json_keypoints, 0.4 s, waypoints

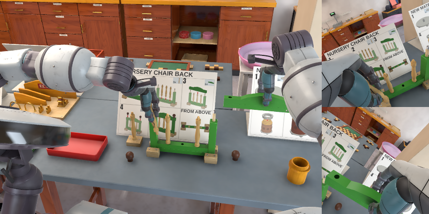R 795 -445 1106, 0 0 -100, 99 15 0, 18, tips 22 39 152, 33 78 154, 9 77 154. L 699 -73 1024, 3 -19 -98, -99 -14 0, 7, tips 22 -44 153, 34 -72 154, 9 -70 154. Camera -158 -426 1634, 80 29 -53, 33 -94 -2
{"right": {"points": [794.5, -445.9, 1226.0, 775.9, -448.4, 1105.9, 813.8, -442.6, 1106.1], "thumb": [21.8, 38.8, 152.2], "index": [33.3, 77.7, 153.8], "middle": [8.9, 77.4, 153.9]}, "left": {"points": [695.6, -49.8, 1141.7, 685.8, -74.9, 1024.0, 712.6, -71.0, 1024.0], "thumb": [22.0, -43.8, 152.6], "index": [33.8, -72.1, 154.5], "middle": [8.6, -70.4, 154.1]}}

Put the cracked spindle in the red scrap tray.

{"right": {"points": [793.9, -447.1, 1226.1, 782.2, -448.5, 1106.0, 806.4, -444.8, 1106.1], "thumb": [22.9, 58.0, 146.2], "index": [32.0, 68.1, 150.8], "middle": [8.1, 65.7, 149.0]}, "left": {"points": [684.1, 136.6, 1072.7, 680.9, 73.7, 970.1, 700.7, 76.2, 969.9], "thumb": [22.9, -55.2, 148.9], "index": [32.3, -65.6, 152.5], "middle": [8.9, -65.9, 151.6]}}
